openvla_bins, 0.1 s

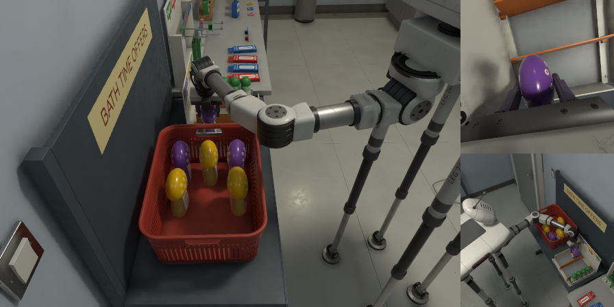R -81 -151 1243, 2 53 85, 100 -1 -2, 59. Base. Camera 839, -2 -73 -68

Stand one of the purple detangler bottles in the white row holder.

128 128 128 128 128 128 171 128 128 128
